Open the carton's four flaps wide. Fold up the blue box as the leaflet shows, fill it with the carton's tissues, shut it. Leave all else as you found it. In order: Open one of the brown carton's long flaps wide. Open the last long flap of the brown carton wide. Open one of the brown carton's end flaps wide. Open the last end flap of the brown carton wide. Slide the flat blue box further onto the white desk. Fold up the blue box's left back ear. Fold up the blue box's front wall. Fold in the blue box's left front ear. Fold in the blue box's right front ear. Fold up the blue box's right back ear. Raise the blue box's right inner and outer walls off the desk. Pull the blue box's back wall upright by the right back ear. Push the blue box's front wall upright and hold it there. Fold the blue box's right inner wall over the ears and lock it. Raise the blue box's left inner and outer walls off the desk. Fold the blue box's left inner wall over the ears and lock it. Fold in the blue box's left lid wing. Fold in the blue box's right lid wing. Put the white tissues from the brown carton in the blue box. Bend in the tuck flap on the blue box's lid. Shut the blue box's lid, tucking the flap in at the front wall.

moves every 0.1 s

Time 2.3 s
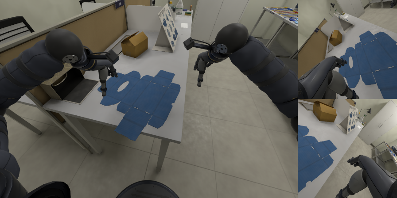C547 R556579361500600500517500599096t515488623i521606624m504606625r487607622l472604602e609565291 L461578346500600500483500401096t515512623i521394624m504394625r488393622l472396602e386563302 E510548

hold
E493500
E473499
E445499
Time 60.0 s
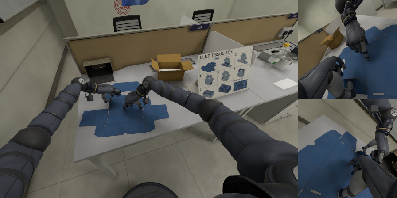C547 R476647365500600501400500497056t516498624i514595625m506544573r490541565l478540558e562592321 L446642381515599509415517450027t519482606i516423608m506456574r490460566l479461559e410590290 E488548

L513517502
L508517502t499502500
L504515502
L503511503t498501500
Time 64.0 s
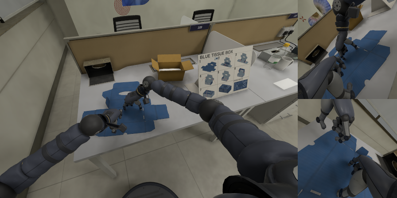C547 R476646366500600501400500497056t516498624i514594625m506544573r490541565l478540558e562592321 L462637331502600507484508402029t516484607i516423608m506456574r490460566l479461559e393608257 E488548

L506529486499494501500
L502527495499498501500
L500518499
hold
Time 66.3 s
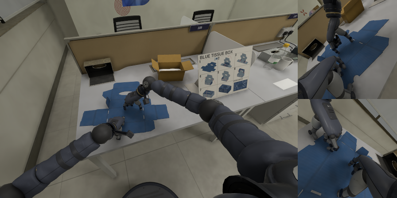C547 R476647366500600501400500498056t515498624i513594625m506544573r490541565l478540558e562593322 L464651332500600506490506401032t517486608i516423608m506456574r490460566l479461559e397612255 E488548

L499500507t499496499
L499496507
L499491507502500500500t498495498
L499486507503500499500t498494497
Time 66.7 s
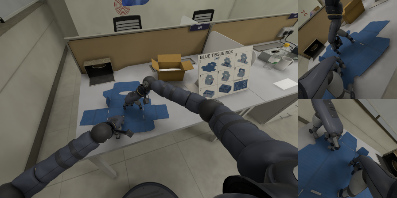C547 R476647366500600501400500498056t515498624i512594625m506544573r490541565l478540558e562592322 L463648332500600507490507401032t516486608i516423608m506456574r490460566l479461559e397612255 E488548

L499483509505500499500
L499481511507500499500t499494497
L499482513507502499500t499495497
L500487509505503499500t500501500
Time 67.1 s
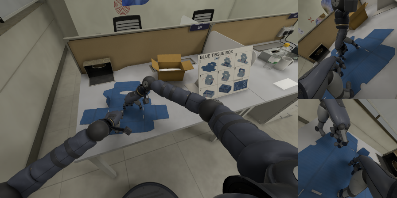C547 R476647366500600501400500498057t514497624i513596625m506544573r490541565l478540558e562592321 L463641336502599516488516402025t515480605i516423608m506456574r490460566l479461559e396611255 E488548

L500493497501501500500t501503501
L501501486497499501500
L502514482494498501500
L502525484492498501500
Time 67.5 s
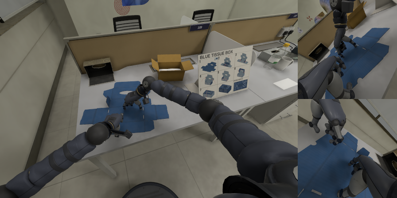C547 R476647366500600501400500498057t514497624i513596625m506544573r490541565l478540558e562592321 L464643330501599511489511401028t516483606i516423608m506456574r490460566l479461559e395611254 E488548

L501519491493499500500
L500508497497500500500
hold
hold
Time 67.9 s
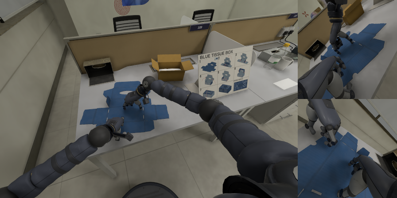C547 R476647366500600501400500498057t514497624i513596625m506544573r490541565l478540558e562592321 L464646328501600507490507401028t516483607i516423608m506456574r490460566l479461559e396612253 E488548

L498508505499502500500
L496514508499503500500
L497514508
L499510506500501500500
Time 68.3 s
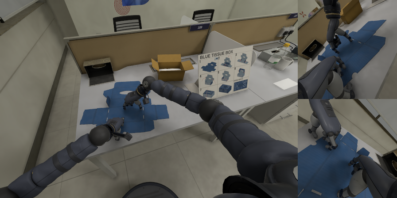C547 R476647366500600501400500498057t514497624i513596625m506544573r490541565l478540558e562592321 L463651330501600506487506401028t516483606i516423608m506456574r490460566l479461559e396612253 E488548

L500506507e499498504
L499503509
L498504511
L498504511t500501500
